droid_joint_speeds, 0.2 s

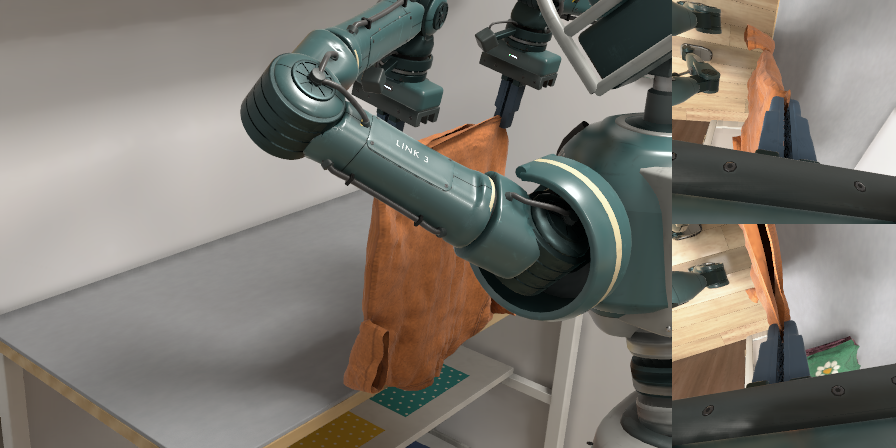R joints 129 45 -88 120 -61 99 -12, 338 -150 1171, 20 0 -98, 98 0 20, 3. L joints 131 45 -90 121 119 -98 -12, 336 150 1170, 20 1 -98, 98 0 20, 3. Torso joints 382. Base. Camera -410 1079 1545, 62 -70 -37, -74 -67 4

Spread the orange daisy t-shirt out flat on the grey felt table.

[-0.30, 0.09, -0.19, 0.26, -0.19, -0.26, 0.06, 1.00, -0.29, 0.08, -0.21, 0.24, -0.20, 0.26, 0.04, 0.98, 0.000, 0.000, 0.000, 0.00]
